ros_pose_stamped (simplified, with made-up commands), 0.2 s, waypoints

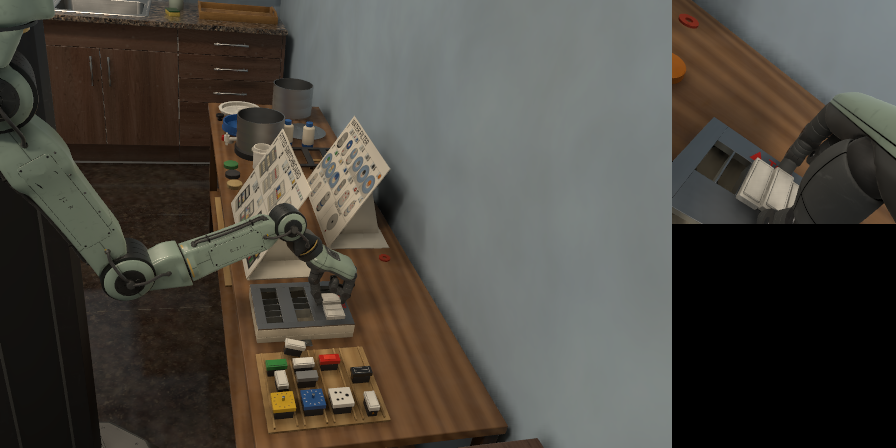R 193 631 63, 1 3 -100, 39 92 3, 24, tips 20 26 149, 20 84 150, 8 54 76, -13 52 68. Base. Camera 1085 -116 927, -67 55 -49, 58 81 12
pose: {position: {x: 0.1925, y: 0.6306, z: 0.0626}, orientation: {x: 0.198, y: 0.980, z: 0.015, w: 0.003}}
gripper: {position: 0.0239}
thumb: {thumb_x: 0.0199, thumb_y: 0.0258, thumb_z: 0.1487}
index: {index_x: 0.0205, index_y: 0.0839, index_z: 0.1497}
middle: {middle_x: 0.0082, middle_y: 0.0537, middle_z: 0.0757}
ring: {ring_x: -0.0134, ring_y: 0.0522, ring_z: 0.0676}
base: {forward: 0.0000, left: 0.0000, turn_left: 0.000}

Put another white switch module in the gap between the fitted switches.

pose: {position: {x: 0.1926, y: 0.6300, z: 0.0642}, orientation: {x: 0.193, y: 0.981, z: 0.014, w: 0.007}}
gripper: {position: 0.0261}
thumb: {thumb_x: 0.0199, thumb_y: 0.0248, thumb_z: 0.1487}
index: {index_x: 0.0204, index_y: 0.0852, index_z: 0.1497}
middle: {middle_x: 0.0082, middle_y: 0.0537, middle_z: 0.0756}
ring: {ring_x: -0.0134, ring_y: 0.0523, ring_z: 0.0676}
base: {forward: -0.0002, left: 0.0000, turn_left: -0.001}
